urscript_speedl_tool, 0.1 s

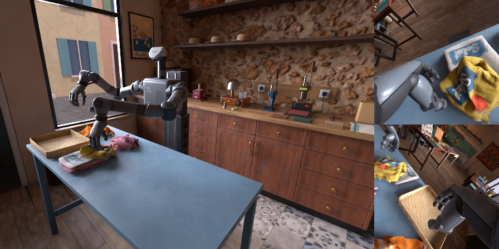R -766 286 1366, 0 100 -1, -31 -1 -95, 36, tips 17 20 123, 26 73 125, 6 73 125, -15 73 121. L -466 426 987, 13 91 38, 29 -40 87, 55, tips 17 -11 124, 27 -82 125, 6 -82 125, -16 -82 121. Base. Camera 562, 1 30 95, 100 -2 0

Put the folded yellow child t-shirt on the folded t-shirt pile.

speedl(in_tool([0.000, 0.000, 0.000, 0.00, 0.00, 0.00]), a=5) # right
rq_move(160) # right
set_thumb([0.000, 0.000, 0.000]) # right
set_index([0.000, 0.000, 0.000]) # right
set_middle([0.000, 0.000, 0.000]) # right
set_ring([0.000, 0.000, 0.000]) # right
speedl(in_tool([0.014, -0.021, 0.088, 0.00, 0.00, 0.00]), a=5) # left
rq_move(109) # left
set_thumb([0.000, 0.000, 0.000]) # left
set_index([0.000, 0.000, 0.000]) # left
set_middle([0.000, 0.000, 0.000]) # left
set_ring([0.000, 0.000, 0.000]) # left
set_base([0.000, 0.000, 0.00])
